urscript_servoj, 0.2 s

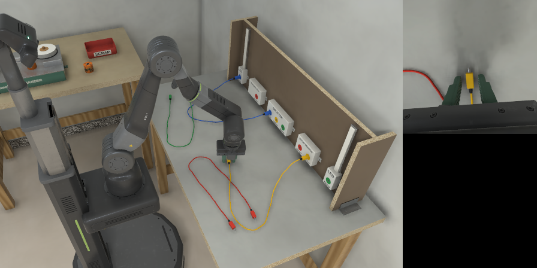R joints 10 34 97 19 48 -93, 486 -86 834, 8 23 -97, 94 -34 0, 30. Torso joints 378. Base. Camera 9 -954 1902, 28 68 -68, 93 -38 0
servoj([0.1789, 0.5977, 1.6905, 0.3243, 0.8405, -1.6162])
rq_move(186)
set_torso([0.378])
set_base([0.000, 0.000, 0.0000])

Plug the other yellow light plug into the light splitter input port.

rq_move(248)
set_base([0.000, 0.000, 0.0003])
